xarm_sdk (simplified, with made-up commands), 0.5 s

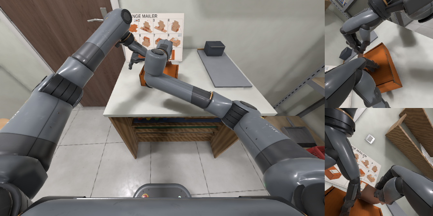R 710 -6 958, 67 -11 -74, 70 -25 67, 0, tips 17 39 123, 24 49 125, 6 51 124, -12 43 119. L 696 112 895, 4 11 -99, -14 99 10, 96, tips 16 17 120, 29 -109 122, 6 -111 122, -18 -110 119. Base. Head 0 50. Camera 125 0 1226, 64 0 -76, 0 -100 0
right.set_servo_cartesian([709.9, -6.4, 958.3, 137.9, -5.1, 75.2])
right.set_gripper_position(0)
right.move_thumb(16.6, 39.4, 122.9)
right.move_index(23.7, 49.4, 124.6)
right.move_middle(5.6, 51.5, 123.9)
right.move_ring(-12.3, 43.4, 119.0)
left.set_servo_cartesian([695.6, 111.5, 895.2, 174.1, 2.8, -172.3])
left.set_gripper_position(850)
left.move_thumb(16.4, 16.8, 119.9)
left.move_index(29.4, -109.4, 121.8)
left.move_middle(5.6, -110.8, 122.4)
left.move_ring(-18.3, -110.2, 119.2)
base.move(0.0, 0.0, 0.0)
head.move(-0.1, 50.0)

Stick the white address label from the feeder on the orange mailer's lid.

right.set_servo_cartesian([721.8, -7.7, 967.6, 138.0, -5.1, 75.2])
right.move_thumb(22.8, 67.6, 109.7)
right.move_index(21.7, 29.4, 114.9)
right.move_middle(5.6, 40.8, 118.0)
right.move_ring(-12.6, 43.1, 118.9)
left.set_servo_cartesian([696.0, 112.6, 885.9, 172.2, 2.1, -172.4])
left.move_thumb(16.5, 16.8, 119.9)
left.move_index(29.7, -109.4, 121.8)
left.move_middle(5.6, -111.1, 123.6)
left.move_ring(-18.7, -110.1, 119.0)
head.move(-0.2, 50.0)
